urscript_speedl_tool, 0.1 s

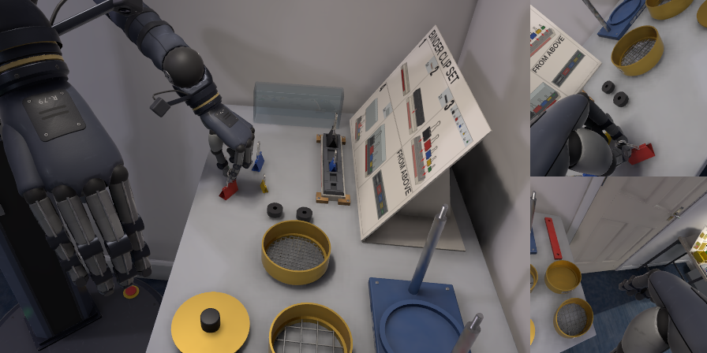R -136 309 296, 0 100 0, 61 0 -79, 96, tips 15 -12 123, 21 106 124, 4 106 125, -13 107 122, -28 104 102. L -52 577 710, 0 100 0, -89 0 46, 0, tips 15 -38 124, 17 -53 126, 6 -44 72, -10 -40 64, -21 -39 58. Base. Camera 1436, 2 64 77, 100 -3 0

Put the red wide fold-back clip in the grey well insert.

speedl(in_tool([0.000, 0.000, 0.000, 0.00, 0.00, 0.00]), a=5) # right
rq_move(0) # right
set_thumb([0.000, 0.000, 0.000]) # right
set_index([0.000, 0.000, 0.000]) # right
set_middle([0.000, 0.000, 0.000]) # right
set_ring([0.000, 0.000, 0.000]) # right
set_little([0.000, 0.000, 0.000]) # right
speedl(in_tool([-0.047, -0.038, -0.128, 0.00, 0.00, -0.12]), a=5) # left
rq_move(255) # left
set_thumb([0.000, 0.000, 0.000]) # left
set_index([0.000, 0.000, 0.000]) # left
set_middle([0.000, 0.000, 0.000]) # left
set_ring([0.000, -0.010, -0.010]) # left
set_little([0.000, 0.000, 0.000]) # left
set_base([0.000, 0.000, 0.00])
